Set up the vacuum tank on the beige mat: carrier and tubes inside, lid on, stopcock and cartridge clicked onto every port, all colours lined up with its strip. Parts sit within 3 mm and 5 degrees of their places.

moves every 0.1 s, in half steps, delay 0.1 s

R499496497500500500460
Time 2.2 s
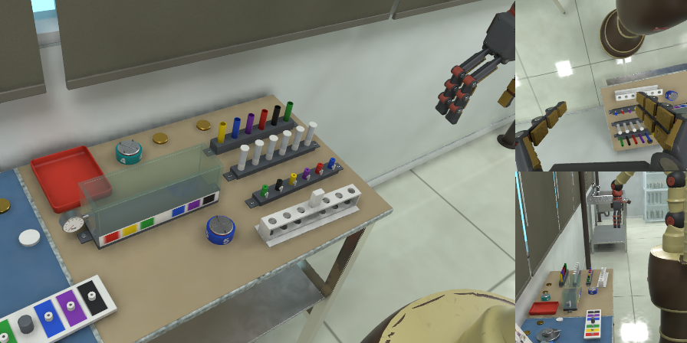C544 R612613420500600500410500456132e598484335

R485504508500492500460
R463518524500478500460
R441534541500466500500
R429540553502458501460
R423542558502454501460
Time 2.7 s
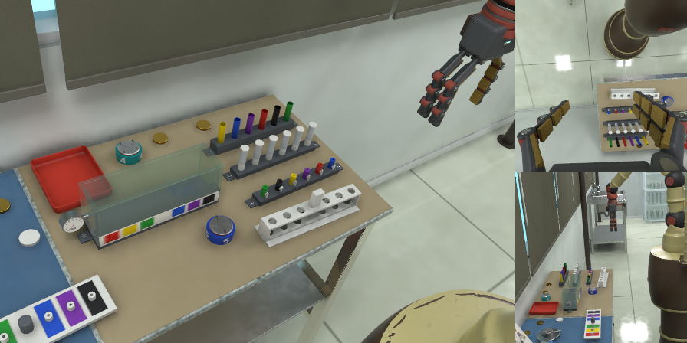C544 R604618427501600500420500441120e597486342

R422542557502454501460
R420544555501452503460
R420544557501452503460
R422544557502454501460
R422544557504454501460
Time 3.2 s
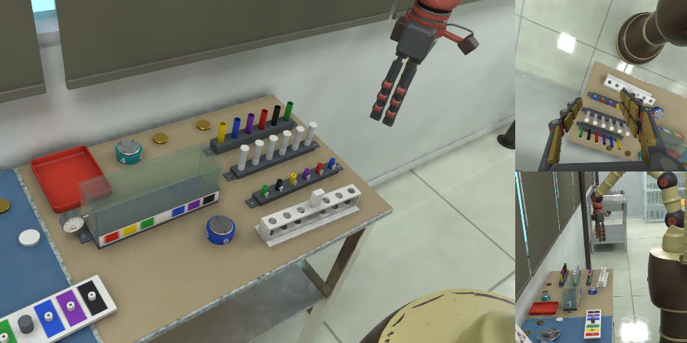C544 R583631443501600499452500412074e589495360

R422544557503452503460
R422542557501452503465
R422542557501452503500
R422544557501452503500
R423544558504452501500
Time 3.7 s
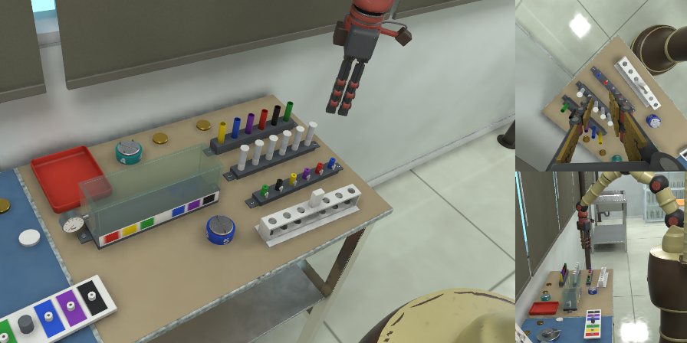C544 R561643459501600499495499400029e579508376

R423544558504452501500
R422542557501452503500
R421542559501452503500
R426542557503452503500
R432542552504450501500
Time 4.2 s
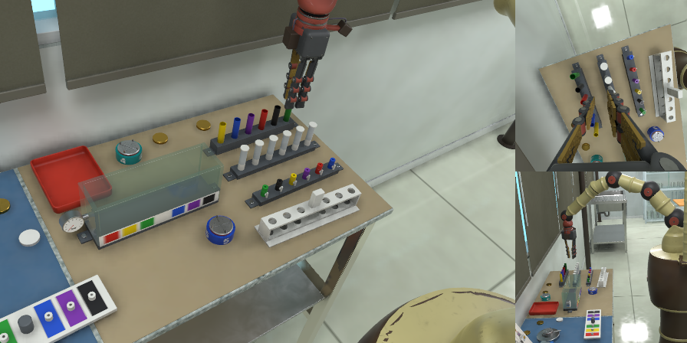C544 R540656475501600499538499408026e567527390

R448540540502460501500
R465538527
R483526514
R494508505503500503500
hold
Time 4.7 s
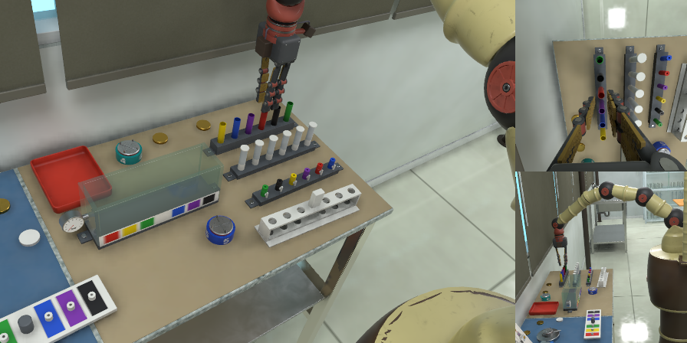C544 R529666484501600499558499418026e559543398

hold
hold
hold
R503496499
R503494497
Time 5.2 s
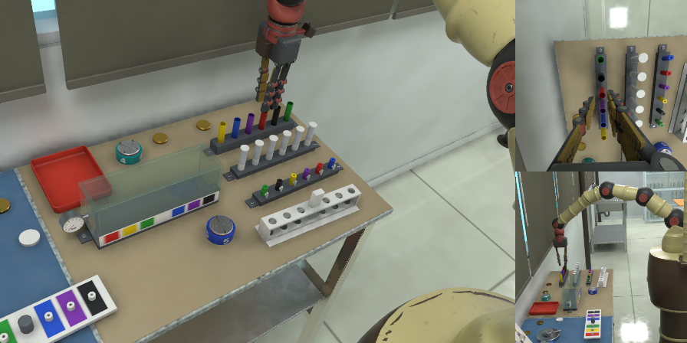C544 R529666484500600500558500418026e559542398

hold
hold
R503496499
hold
R503500499
R503518499
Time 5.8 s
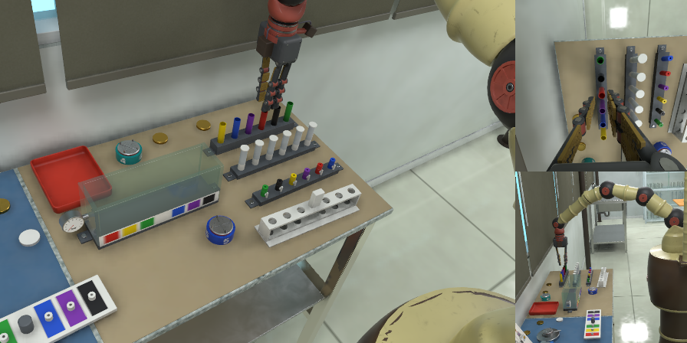C544 R530666484500600500558500418026e560542398

R504536499500500500484
R504544499
R504536501
R503518499
hold
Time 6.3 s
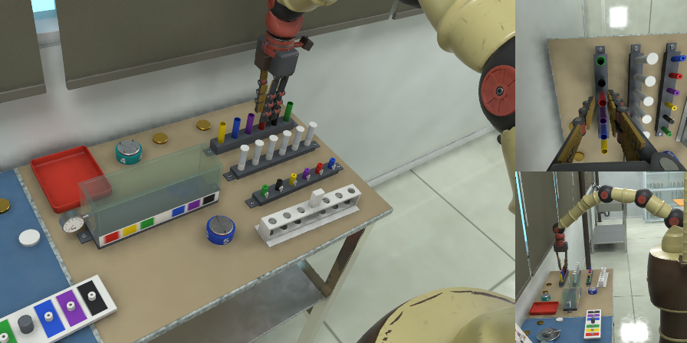C544 R530675484500600500558500418025e559548400

hold
hold
hold
hold
R501498498500500500495
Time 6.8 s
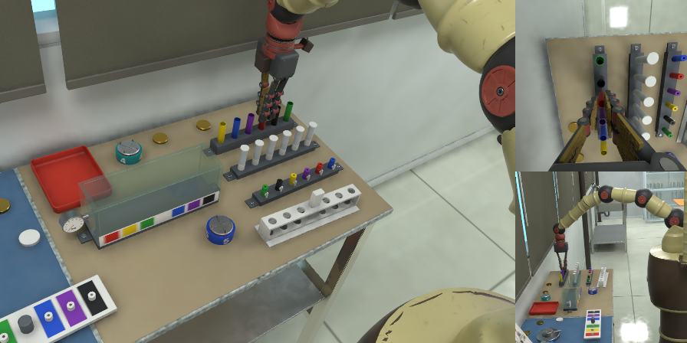C544 R530675484500600500558500418014e559548400

hold
hold
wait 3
R501496496
hold
hold
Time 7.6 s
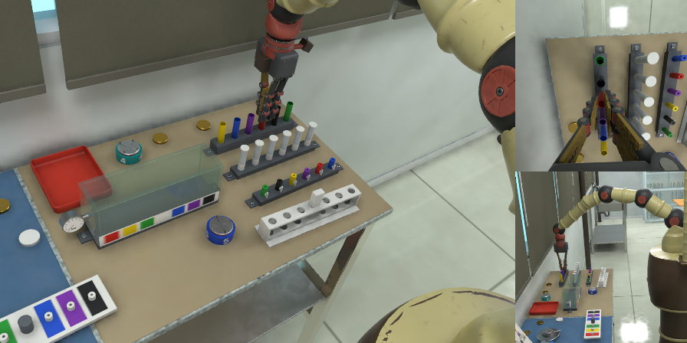C544 R530675484500600500558500418013e559548400

R501492498
R501472498
R501446496
R502426488
R503420478
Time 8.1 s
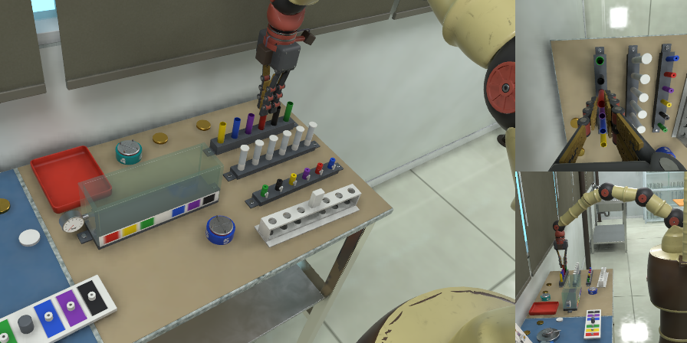C544 R530668484500600500558500418013e559544399

R503428455
R505442430498502499500
R505462409
R505480397498502499500
R506492391498504499500
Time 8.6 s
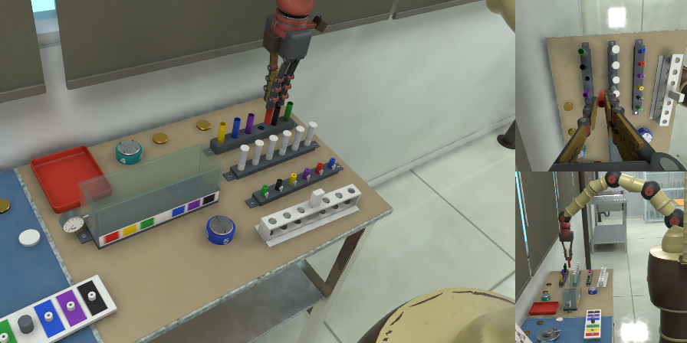C544 R531654467500600501557501418013e561525387

R506496391
R506496393498502499500
R506496393498502499500
R506496391498502499500
R506498391498502499500
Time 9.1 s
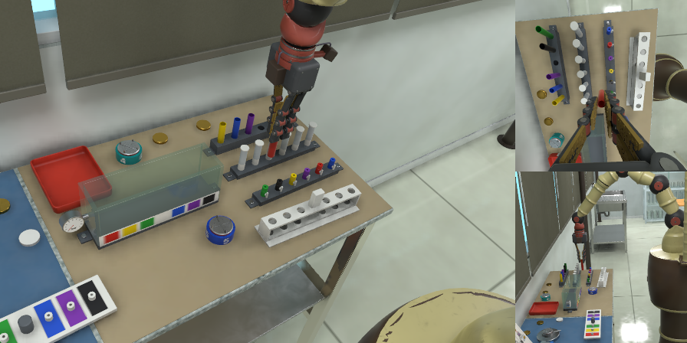C544 R532654438500600501555501416013e563511371

R508498392
R508502394498502499500
R507512402
R507524416497502501500
R504534445497502501500
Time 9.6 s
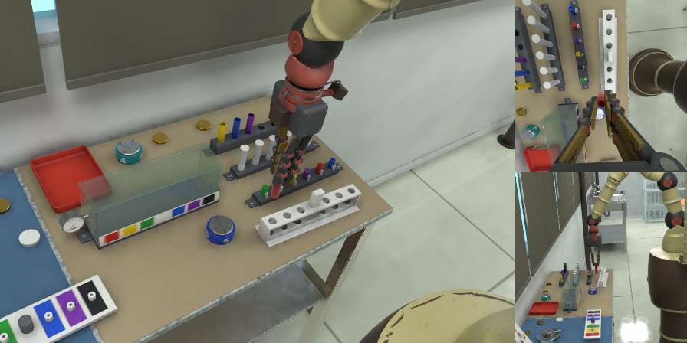C544 R534656410501600501553501415013e563502357

R504536474
R503524490
hold
hold
hold
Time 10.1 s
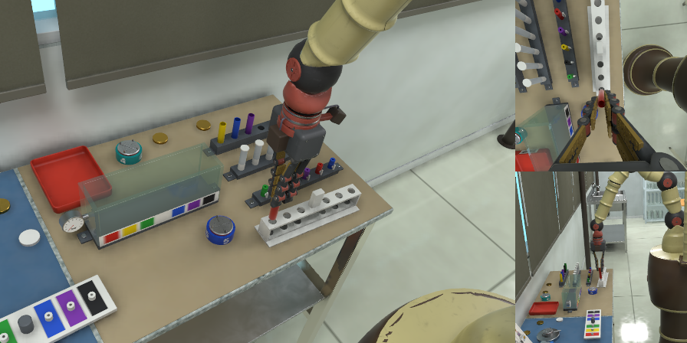C544 R534662405500600500553500415013e562504357

hold
hold
R504498501
R503498503
hold
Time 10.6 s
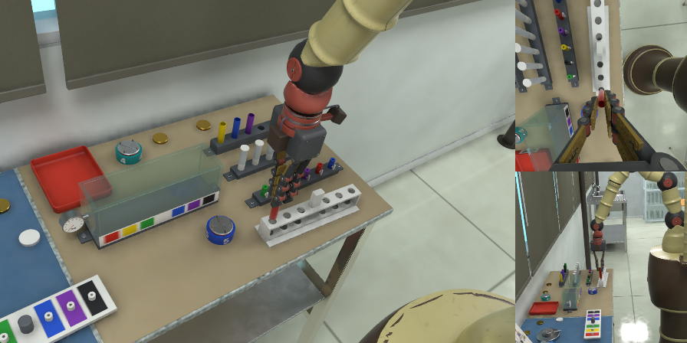C544 R534662405500600500553500415013e562504357

R503496499
hold
hold
R504508499
R506518500499500502500
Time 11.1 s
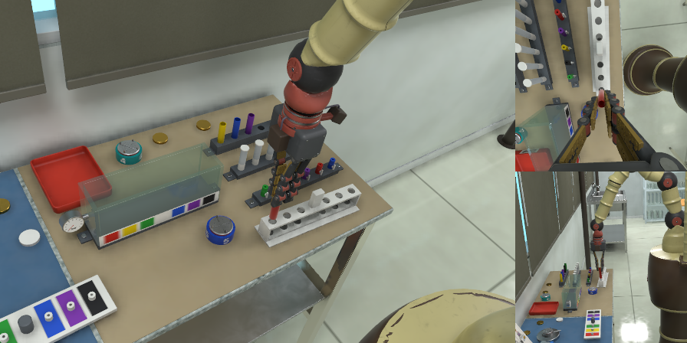C544 R534662405500600500553500415013e562504357

R504524501
R502524501
R503532499502500501500
R503538499
R503534499
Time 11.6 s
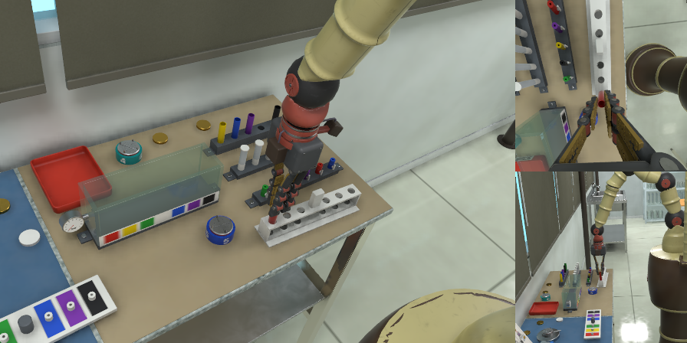C544 R534671405500600500553500415013e560508361

R503524499
hold
R503500499
hold
hold
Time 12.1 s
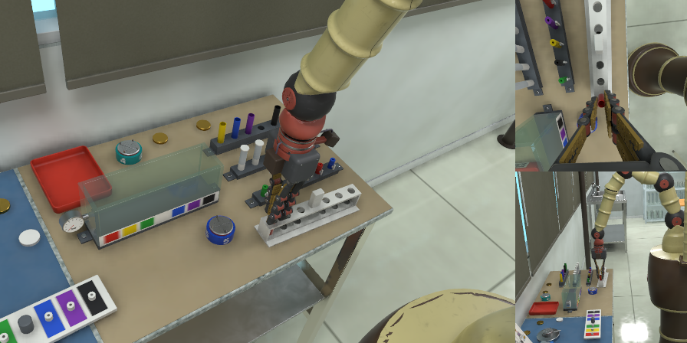C544 R535675405499600500553501415013e558512364

R502498501500500500512
hold
hold
hold
hold
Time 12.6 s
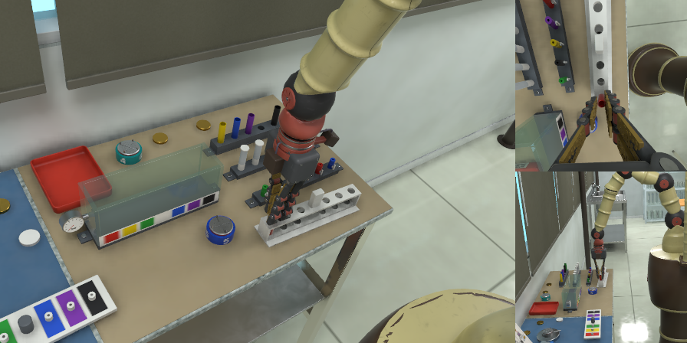C544 R534675405500600500553500415018e558512364

hold
hold
hold
R503470499
R501446503
R495442517
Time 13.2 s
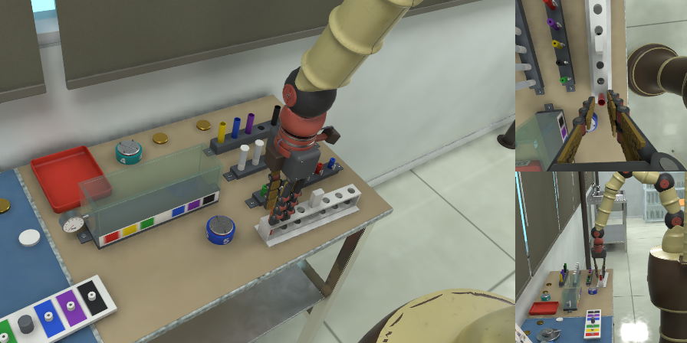C544 R534672405499600501553501415026e559511363

R487460534
R472474565
R461486586498498499500
R455492599500496500500
R455496599500496500500
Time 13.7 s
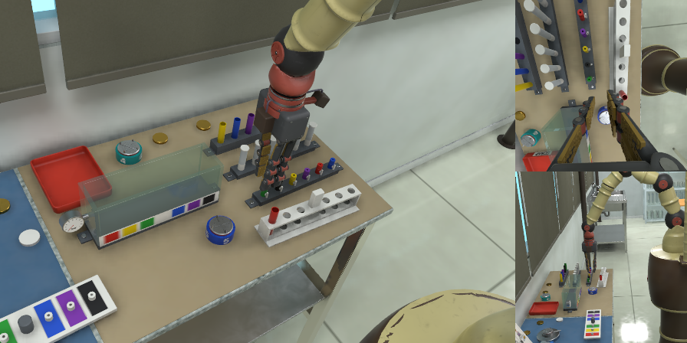C544 R527664421500600500554500416026e558510365

R455494597502496501500
R455494599
R457496600502498501500
R457498600502496501500
R458500596502496501500
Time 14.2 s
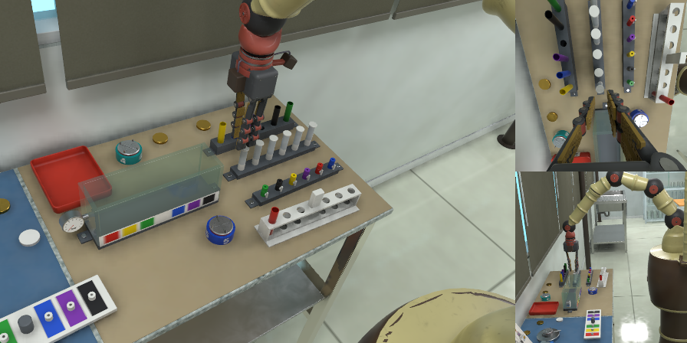C544 R515664448501600499556499417026e552523378

R460502588
R471510566
R483516541
R495510517
R499500504
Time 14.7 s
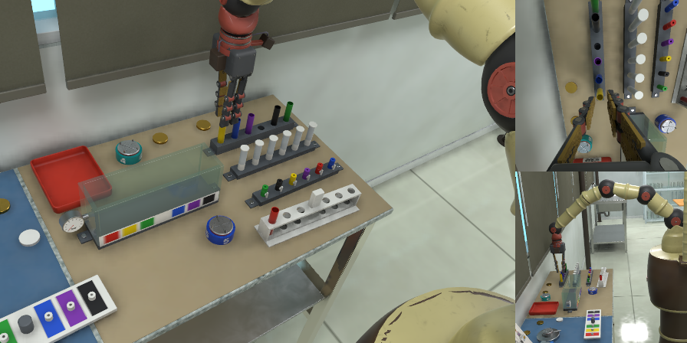C544 R506667466501600499557499418026e547538389

hold
hold
R503498499500498500500
hold
R503506499
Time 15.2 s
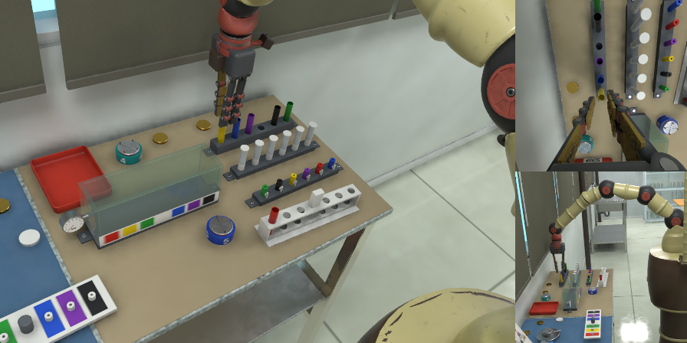C544 R506667467501600500558500418026e547539389

R504522499
R504534499500500500484
R502534501
R503524499
hold
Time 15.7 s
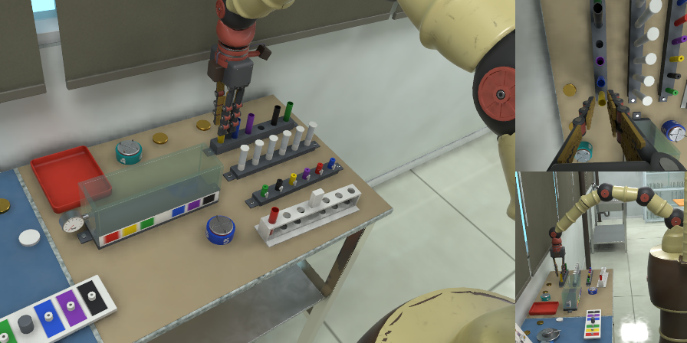C544 R506675467501600500558499418026e546543391

R503498497
hold
hold
hold
R503496499500500500495
hold
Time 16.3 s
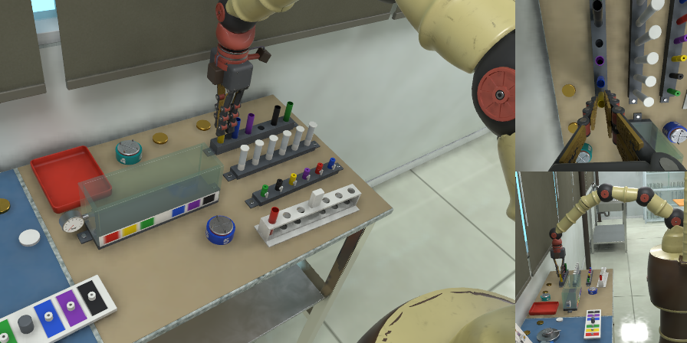C544 R506676467501600500558500418014e546544391

hold
hold
hold
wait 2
R503470497
R505444497
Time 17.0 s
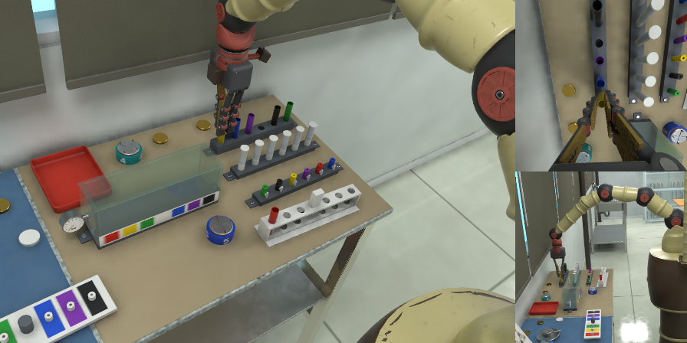C544 R506675467501600500558499418013e546544391

R506422494
R512420483
R523426465
R537438447500502500500
R550462427
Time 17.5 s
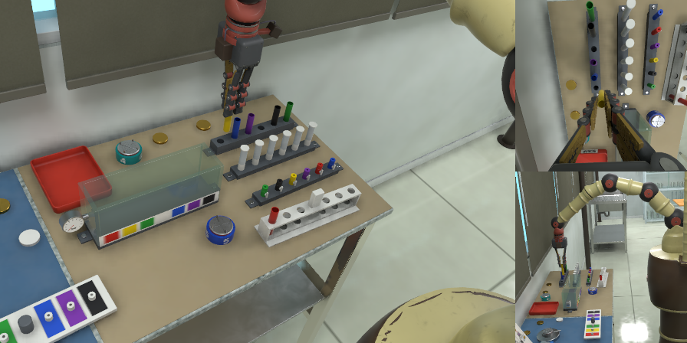C544 R509657461500600501558500418013e549530385

R555482417498504499500
R559498409
R559502411498502499500
R561502410498502499500
R561502410498504499500
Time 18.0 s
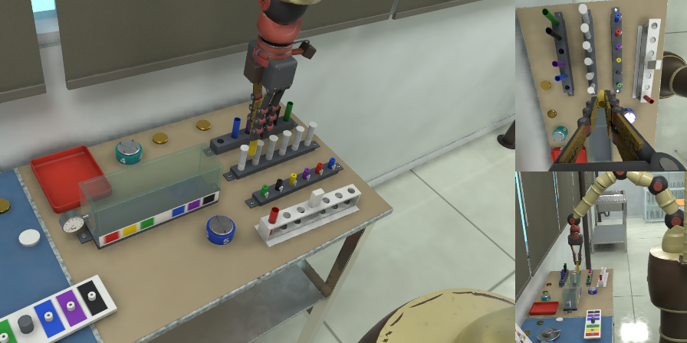C544 R524654439500600501556501417013e558513372

R559502409
R559506409498502499500
R556510415498502499500
R551516424498504499500
R537524449
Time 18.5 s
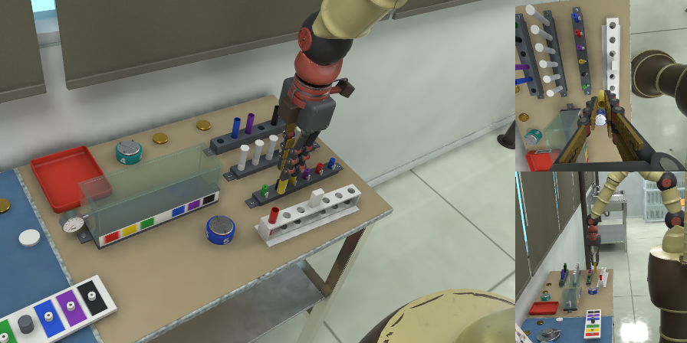C544 R539657415500600501553501416013e565504359

R521528471
R508518488
R503506497
hold
hold
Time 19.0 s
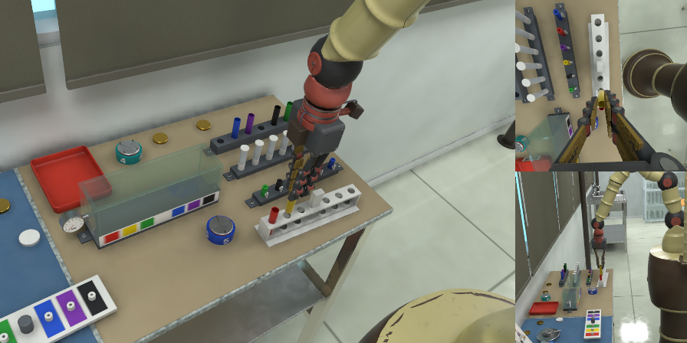C544 R542662410500600500553500415013e566504359

R503506499
R500518500501500498500
R499526502
R502526501
R503532499
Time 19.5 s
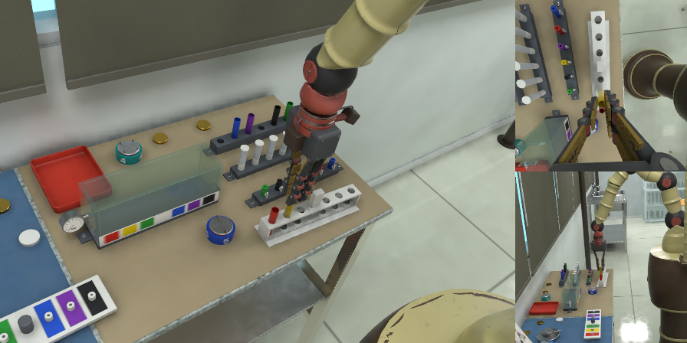C544 R542666410501600500553499415013e565506361

R503538499
R503536499
R503526499
R503512499
hold
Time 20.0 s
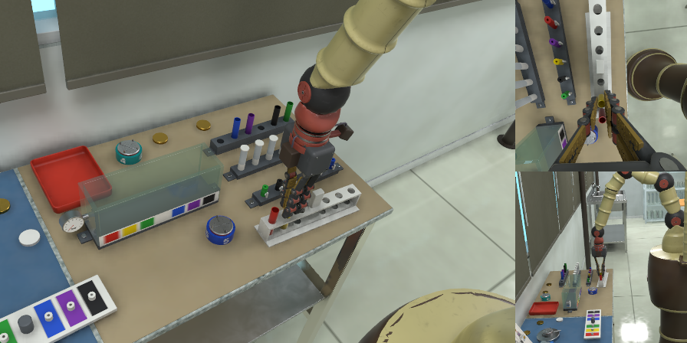C544 R542675410501600500553499415013e562512366

hold
hold
R503496499500500500512
hold
hold
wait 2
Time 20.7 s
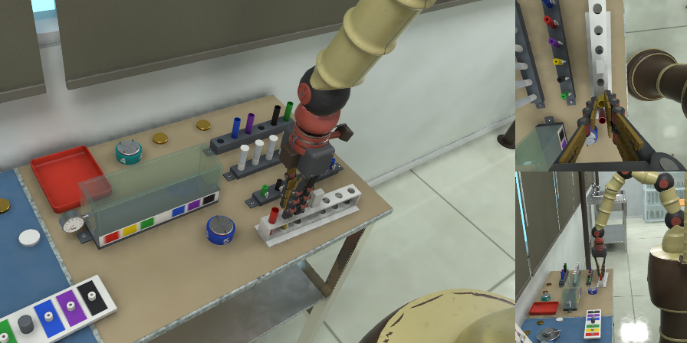C544 R542675410501600500553500415016e562513366

hold
hold
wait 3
R503472499
R501448503
R503444518
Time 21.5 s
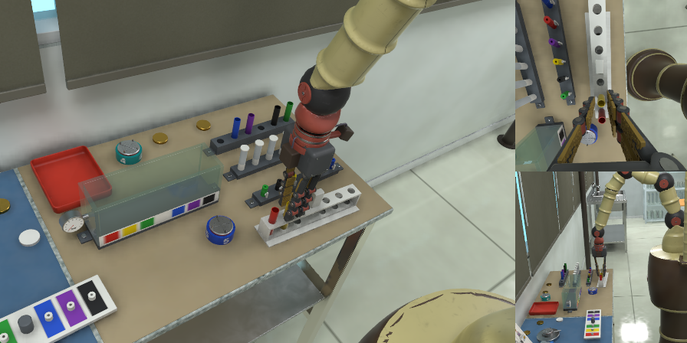C544 R542674410501600500553499415026e563512365

R506458535
R505474564498502499500
R506486588500506500500
R508492603500506500500
R508494603499506502500
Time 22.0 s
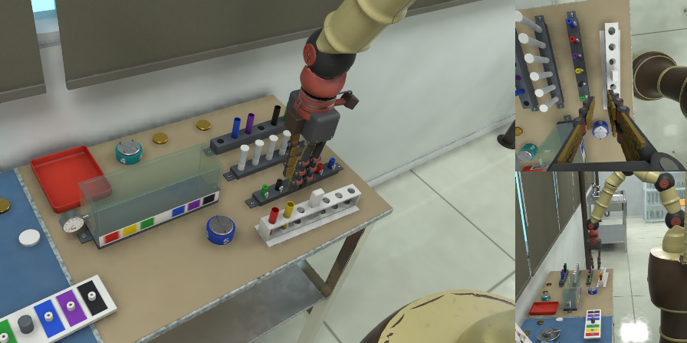C544 R543664423501600500551499414026e566510367

R508496603502506501500
R508496603502506501500
R508496603502504501500
R508496603502504501500
R508496603502506501500
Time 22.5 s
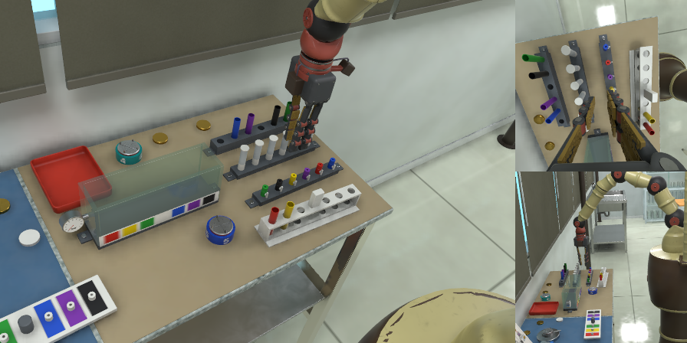C544 R545664451501600499547499412026e567520381

R506496602502506501500
R506496602504506501500
R506498602504506501500
R507500599502506501500
R506504588502506501500
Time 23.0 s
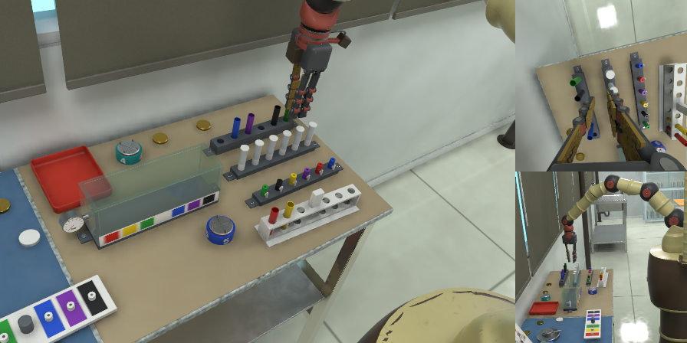C544 R546664480500600499542499409026e568535396

R503512564
R503516539
R502510515
hold
hold
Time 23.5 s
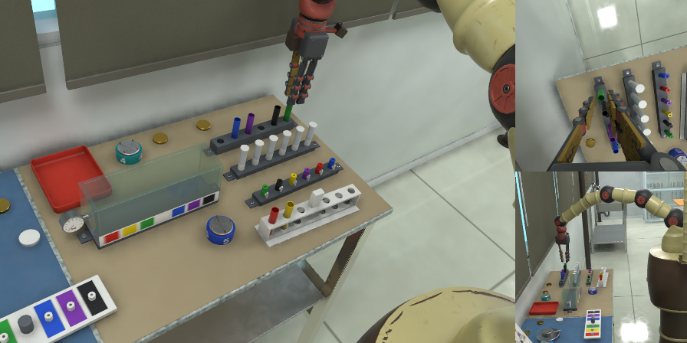C544 R547668496500600499539499408026e569550404

hold
hold
hold
hold
R499496497
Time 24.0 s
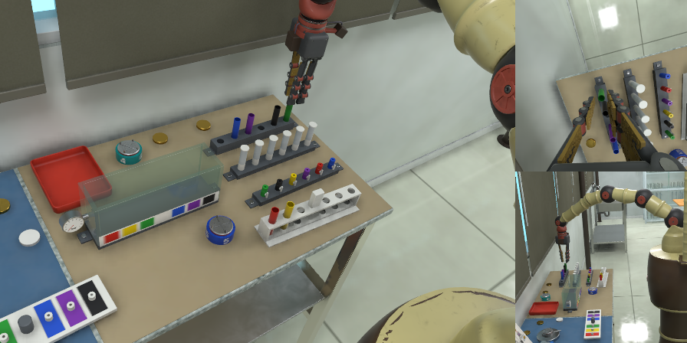C544 R547668496500600500539500408026e569550404

hold
R499496497
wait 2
R501514496
R501530496500500500484
R499538496
R498528499
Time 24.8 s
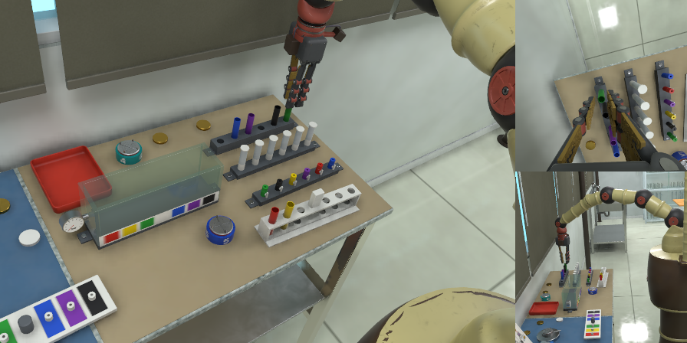C544 R547671495500600500539500408026e568552405

R501516496
hold
R501494496
hold
hold
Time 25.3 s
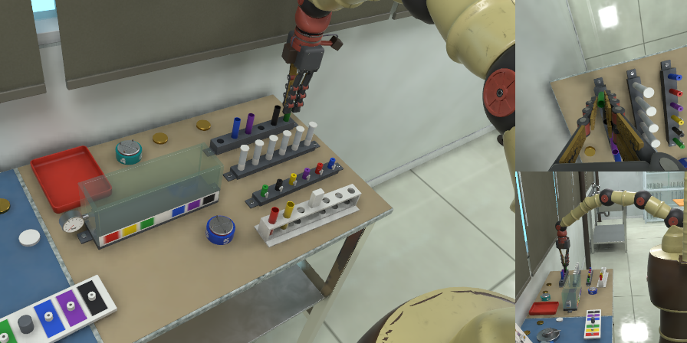C544 R547676495500600500539500408014e568555405

hold
R501472498500500500495
R499444496
R501424490
R501424475
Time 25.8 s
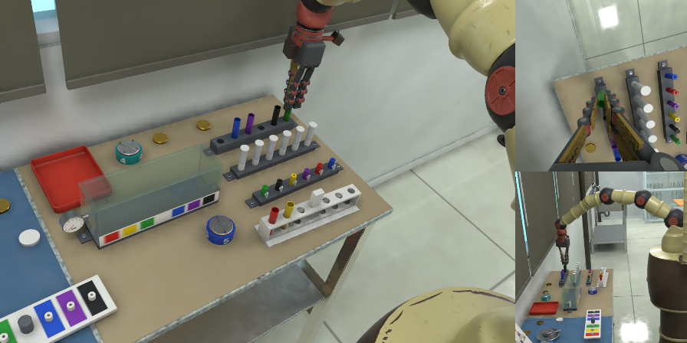C544 R547671496500600500539500408013e568551404

R502430453
R501440429
R502456411498502499500
R503470401498504499500
R505482397
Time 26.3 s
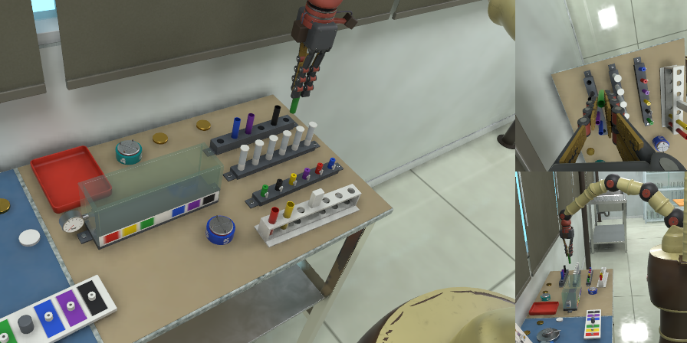C544 R547654481500600501539501408013e570530393

R503484396498502499500
R503484396
R505484397498502499500
R505486395498502499500
R505486395498502499500
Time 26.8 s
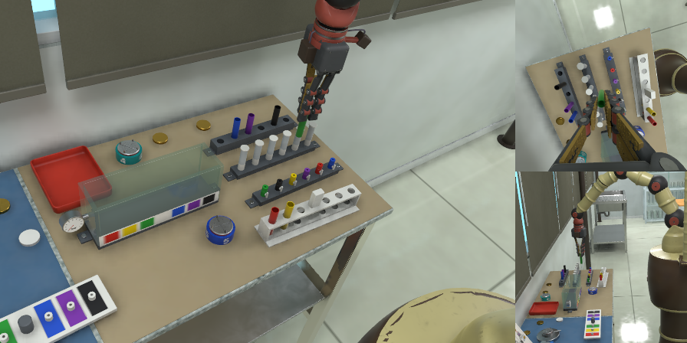C544 R548650454500600501537501407013e571513376

R505486397498502499500
R505486397498502499500
R504498399
R506512408498502499500
R506536426
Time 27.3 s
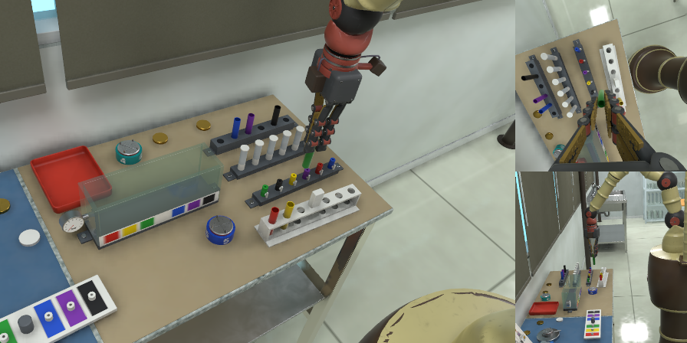C544 R549648426500600501535501406013e573501359

R503554449497502501500
R502558473
R503546490
R503522497
hold
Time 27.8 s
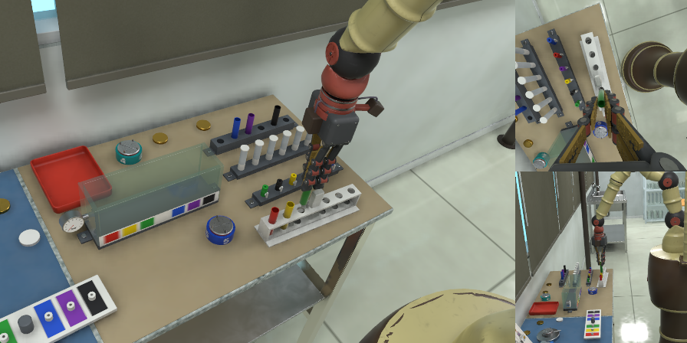C544 R550661415500600500534500406013e571504360

Re491498516
hold
hold
R500510500
R500520500
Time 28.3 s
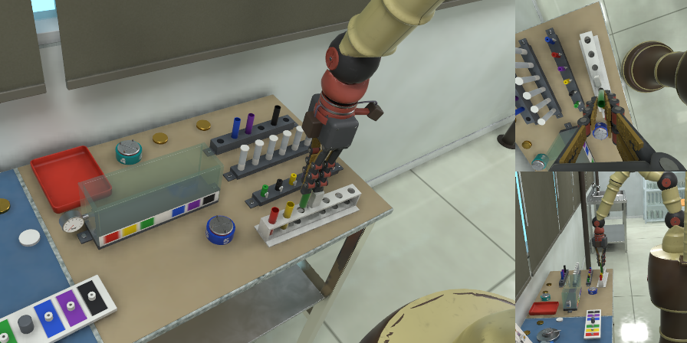C544 R550662414500600500534500406013e570504361

R503526499503500499500
R503526499
R503532499
R503538499
R502536501
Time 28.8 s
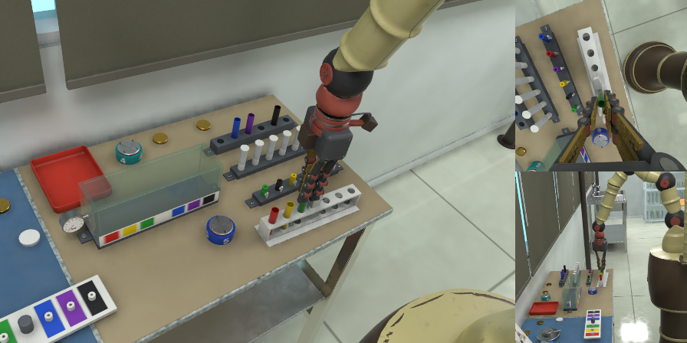C544 R550669414501600501534501406013e568509366

R503526499
R501512498
hold
hold
R503498499
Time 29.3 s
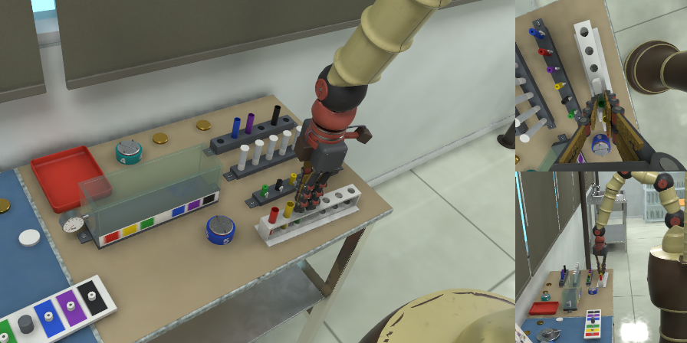C544 R550675414501600501534501406013e567513369

R503498499
hold
R503498499500500500513
hold
hold
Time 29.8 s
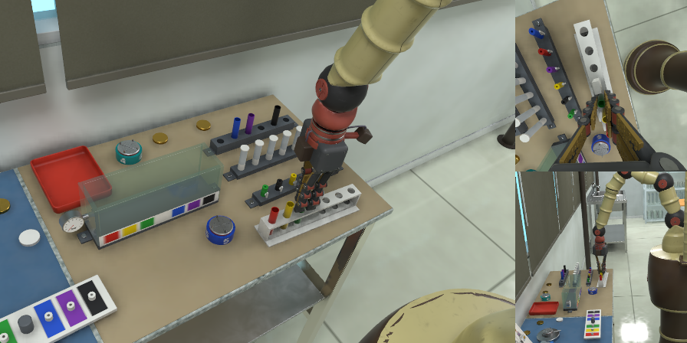C544 R550675414501600501534501406013e567513369

hold
hold
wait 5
R503496499
R504496499
hold
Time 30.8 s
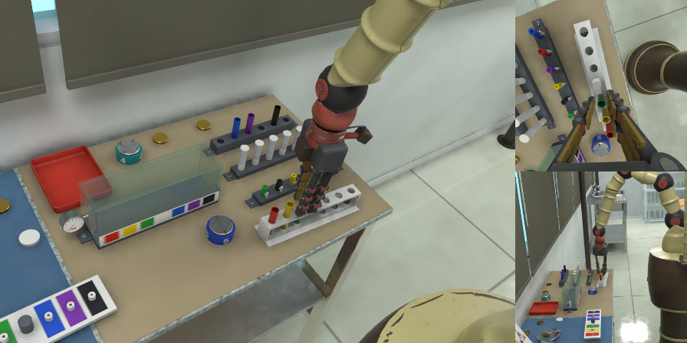C544 R550676414501600501534501406026e567513369

hold
hold
R500472500
R500446500
R495434509
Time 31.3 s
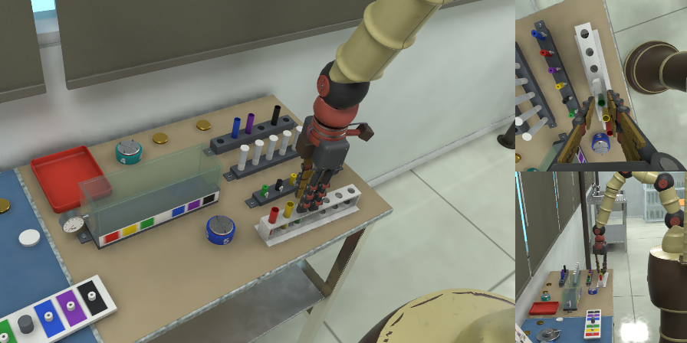C544 R550672415501600501534501406026e567512368

R488442519
R473456546498490499500
R461474565498482499500
R452490580497478501500
R449498583499478502500
